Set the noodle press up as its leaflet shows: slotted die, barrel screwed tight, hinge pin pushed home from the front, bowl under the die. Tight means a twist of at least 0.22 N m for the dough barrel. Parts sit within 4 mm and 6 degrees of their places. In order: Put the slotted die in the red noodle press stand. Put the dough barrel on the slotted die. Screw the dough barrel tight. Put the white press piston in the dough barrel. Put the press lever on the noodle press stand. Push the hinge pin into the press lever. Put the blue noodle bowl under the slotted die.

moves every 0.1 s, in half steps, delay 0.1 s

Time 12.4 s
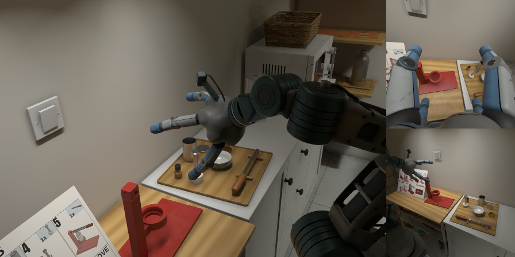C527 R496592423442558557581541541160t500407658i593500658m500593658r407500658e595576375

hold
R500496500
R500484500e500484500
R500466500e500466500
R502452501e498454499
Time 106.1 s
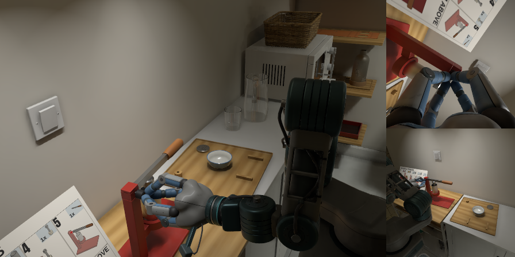C527 R470625408414516548499404529004t500488655i511500655m500511655r489500655e550561386

Rt500505497i491500495m500491495r509500495
Rt500496502i504500502m500504502r496500502
Rt500497501i502500501m500501501r498500501
Rt500498501i501500501r499500501
Rt500502500i497500499m500496499r504500499
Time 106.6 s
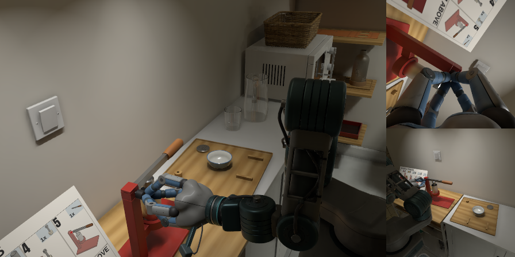C527 R470625408414516548499404530007t500487656i513500655m500513656r487500655e550561386

Rt500506497i490500495m500490495r510500495
Rt500509495i486500492m500486492r514500492
Rt500499502i502500502m500502502r498500502
Rt500498502i501500501m500500501r499500501
Rt500499501
Rt500499501i502500501m500501501r498500501
Ri501500501r499500501
R495498503
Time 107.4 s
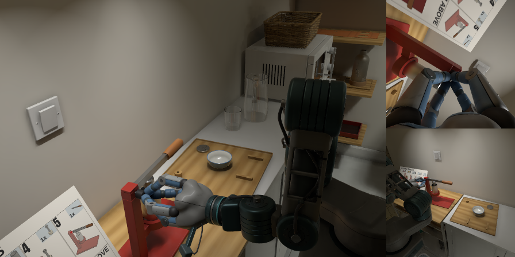C527 R470625408414516548499404529007t500486657i513500657m500513657r487500657e550561386

R488498505
R484500507
R485500506
R492500504
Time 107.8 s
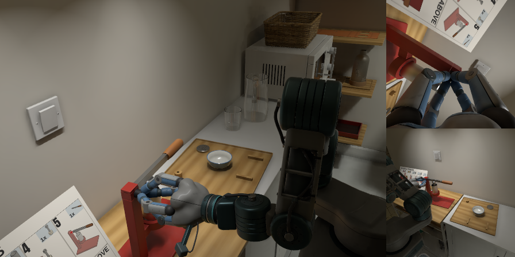C527 R468624409414516548499404529008t500486658i513500657m500513657r486500657e548561387

hold
hold
R529502487t500489500i512500501m500513500r489500500
R557502475i515500500m500515500
R567498469i511500500m500512500
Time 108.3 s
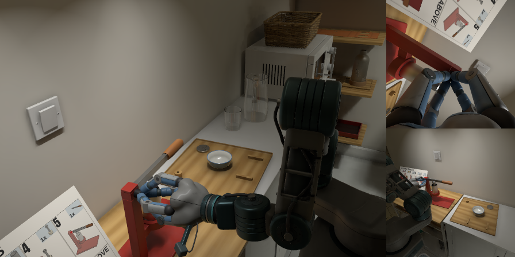C527 R469625408414516548499404529012t500484658i515500657m500515658r485500657e549561386

R556498476i504500500m500504500
R531500487
R512500495i499500500m500498500
Rm500499500
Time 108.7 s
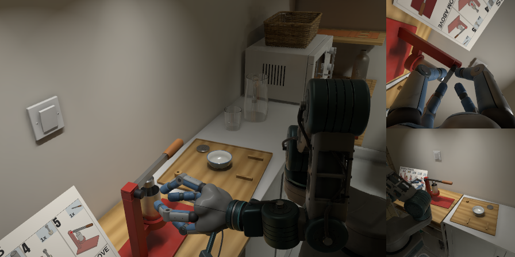C527 R481624403414516548499404529032t500475658i525500658m500526658r476500657e558560384

hold
R500500503498500499500
R503502515492500491500
R504506529486500483500
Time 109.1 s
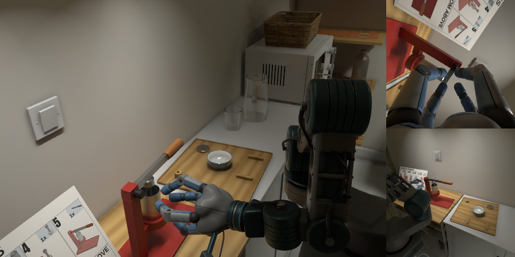C527 R481624403414516548499405530031t500475658i525500658m500525657r476500657e558560384

R507510542478500477500
R506510549476500473500e522448611
R507510552473500470500e532454622
R508510553473502470500e542462620
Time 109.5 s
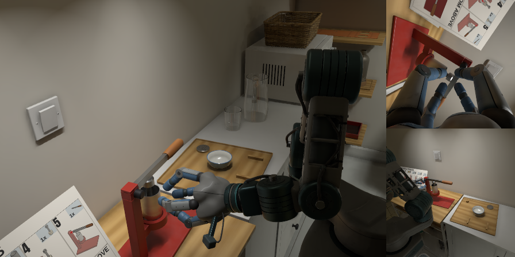C527 R482627411418536545484411542031t500475658i525500658m500525657r476500657e561550401

R507512555473502470500e546470611
R509512559473502470500
R515514567473504470500
R523518573474506471500
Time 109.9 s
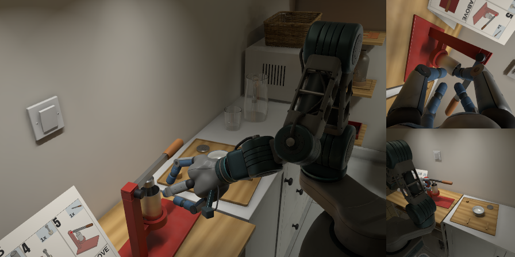C527 R484631425431563536465428561031t500475658i525500658m500525657r476500657e572543429

R532520584478508474500
R542524594482510478500
R552526597488512483500
R556528595493514489500
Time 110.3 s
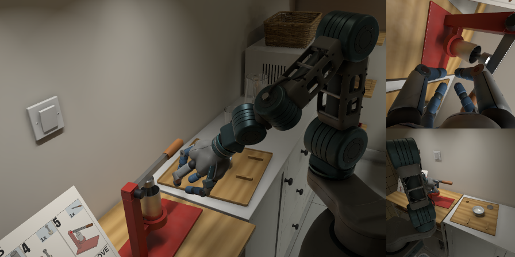C527 R491635440445578529459444571031t500475658i525500658m500525657r476500657e581542436

R558528594498516493500e536504501
R558530594499516494500e527506499
R560530594499516494500e520504504
R556530593501514496500e516506508
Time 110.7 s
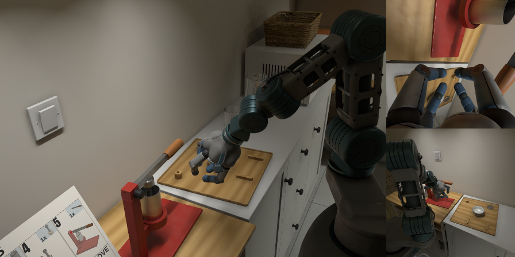C527 R503642461453582533464448577031t500475658i525500658m500525657r476500657e588543437

R558528594500514497500
R562526595497514500500
R560528594495512503500
R560530594492510506500
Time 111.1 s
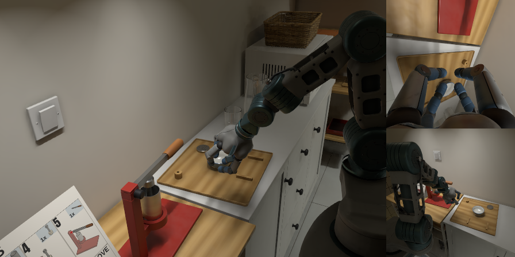C527 R515648481458583537471450581031t500475658i525500658m500525657r476500657e591544440

R562528595488510508500
R562526595487508510500
R556530595484508510500
R549536592484506510500
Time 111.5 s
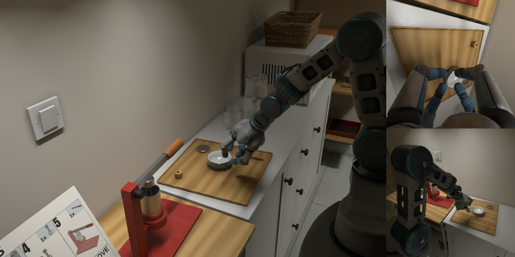C527 R529655503456584532480456588031t500475658i525500658m500525657r475500657e595548452

R521546569489504507500e499540567
R495550540496502505500
R486534514
hold
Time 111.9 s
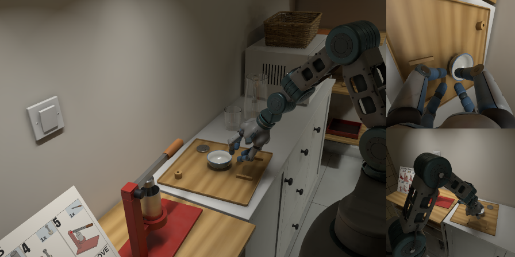C527 R533664516453584527484462591031t500475658i525500658m500525657r475500657e593555463

R498502499500500500500
hold
R497502500
R491516505
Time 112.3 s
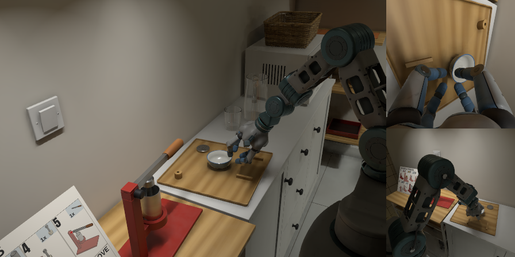C527 R532665516453584527484461591031t500475658i525500658m500525657r475500657e593555464

R482530509
R480536512
R481532510
R486526507
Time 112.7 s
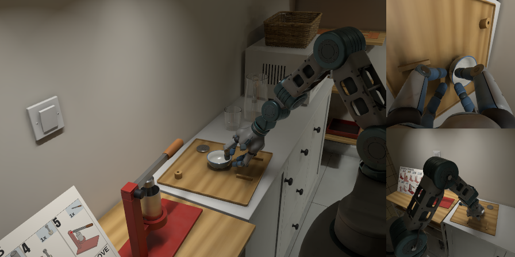C527 R529670518453584527484462591031t500475658i525500658m500525657r475500657e589558467

R489520507
R495512503
hold
hold
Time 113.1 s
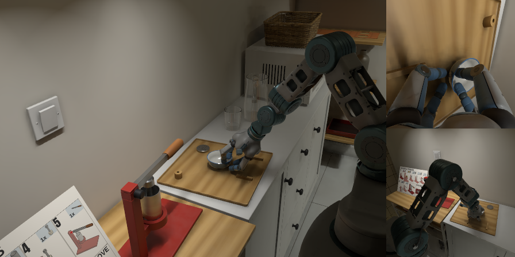C527 R527674519453584527484462591031t500475658i525500657m500525657r475500657e586561470

hold
hold
Rt500506500i495500500m500495500r505500500
hold
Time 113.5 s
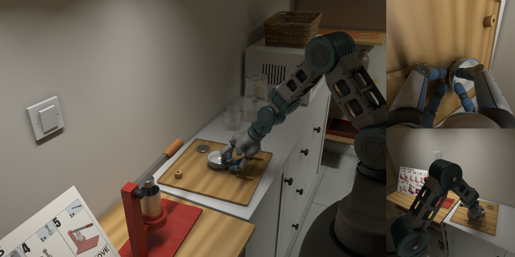C527 R527674519453584527484461591030t500476658i524500657m500524658r476500657e586561470

Rt500506500i495500500m500495500r505500500
Rt500506500i495500500m500495500r505500500
Rt500506500i495500500m500495500r505500500
Rt500506500i494500500m500494500r505500500
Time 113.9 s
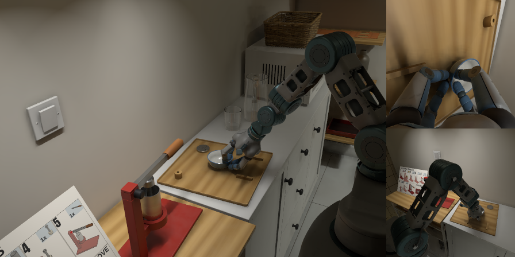C527 R527674519453584528484461591016t500484658i519500658m500519658r482500658e586561470

Rt500506500i494500500m500494500r505500500
Rt500501499i494500499m500494499r505500500
Ri493500499m500493499r505500500
Ri492500499m500498499r501500500
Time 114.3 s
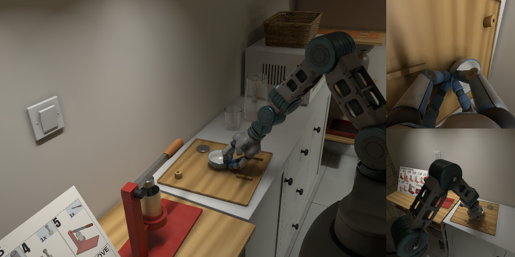C527 R527674519453584527484461591010t500485658i515500659m500514658r486500658e586561470

Rr500500499
Ri492500499
Rt500504498i494500496m500492496r508500496
Rt500509496i488500492m500485493r515500493
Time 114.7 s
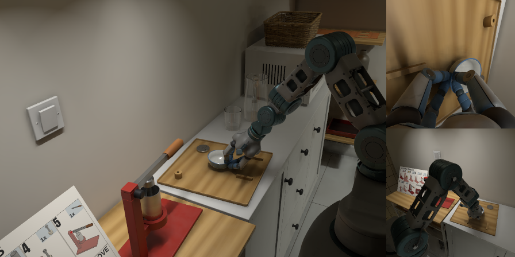C527 R527674519453584527484461591010t500485658i511500659m500514658r485500658e586561470

Rt500513493i482500488m500480489r521500489
Rt500513493i481500488m500480489r520500489
R500494500
R500474500
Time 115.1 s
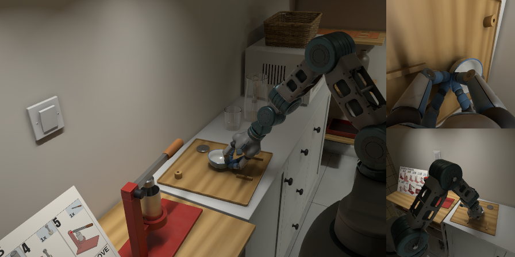C527 R527674519453584527484461591006t500487657i510500658m500512657r488500657e586561470

R500452500
R500442500
R500448500
R500470500
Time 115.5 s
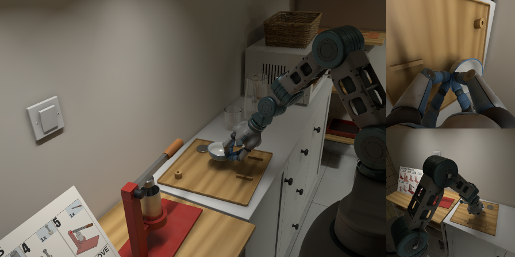C527 R527665519453584528484461591006t500487657i510500658m500512657r488500657e588557466

R500488500
R500498500
hold
R498500493501500498500
